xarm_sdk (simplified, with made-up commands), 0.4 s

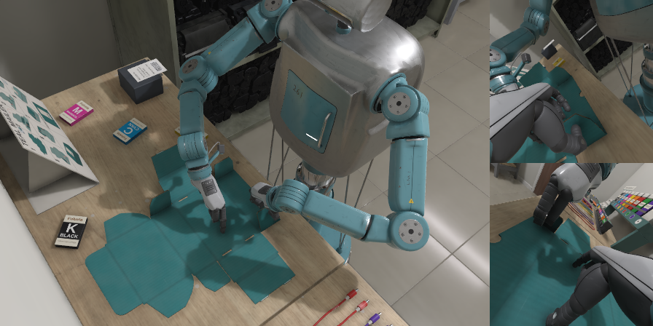R 482 37 13, 1 1 -100, 19 98 1, 70, tips 15 -12 122, 15 102 124, 6 43 74. L 368 120 41, -6 1 -100, -7 100 2, 19, tips 17 -23 107, 17 -70 108, 6 -44 75. Base. Camera 919 648 1169, -42 -48 -77, -79 61 5
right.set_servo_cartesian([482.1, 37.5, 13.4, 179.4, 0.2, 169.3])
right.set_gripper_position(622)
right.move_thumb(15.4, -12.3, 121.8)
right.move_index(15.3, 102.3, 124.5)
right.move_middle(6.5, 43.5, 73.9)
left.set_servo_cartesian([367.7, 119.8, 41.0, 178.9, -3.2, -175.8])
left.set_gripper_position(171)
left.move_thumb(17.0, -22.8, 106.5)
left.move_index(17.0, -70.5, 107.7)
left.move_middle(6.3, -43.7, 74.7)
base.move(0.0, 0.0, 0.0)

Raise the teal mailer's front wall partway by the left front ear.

right.set_servo_cartesian([480.2, 33.2, 0.2, 180.1, -0.2, 169.2])
right.set_gripper_position(490)
right.move_thumb(16.7, -7.4, 122.8)
right.move_index(16.3, 87.6, 127.4)
right.move_middle(6.5, 43.5, 74.1)
left.set_servo_cartesian([360.0, 142.2, 41.7, 170.4, -1.3, -175.5])
left.set_gripper_position(107)
left.move_thumb(17.2, -26.6, 106.6)
left.move_index(18.3, -62.2, 107.7)
left.move_middle(6.3, -43.7, 74.8)
